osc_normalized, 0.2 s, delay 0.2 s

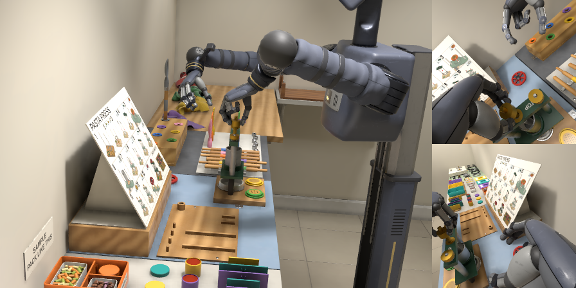R 502 -244 1057, -42 53 -73, 78 62 0, 62, tips 14 8 124, 24 85 125, 6 85 125, -10 40 66, -22 39 60. L 409 -77 1046, -1 -3 -100, -95 32 0, 22, tips 15 -27 124, 24 -65 126, 6 -64 125, -10 -42 56, -22 -42 51. Base. Camera 717 1595 1521, -14 -94 -31, -99 13 6

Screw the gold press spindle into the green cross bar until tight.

[0.000, 0.000, 0.000, 0.000, 0.000, 0.000, -0.29, 0.000, 0.000, 0.000, 0.000, 0.000, 0.000, 0.000, 0.000, 0.000, 0.000, 0.000, 0.000, 0.000, 0.000, 0.000, -0.001, -0.003, -0.006, 0.005, 0.000, -0.497, 0.85, 0.000, 0.000, 0.000, 0.000, 0.000, 0.000, 0.000, 0.000, 0.000, 0.000, 0.000, 0.000, 0.000, 0.000, 0.000, 0.000, 0.000, 0.000]
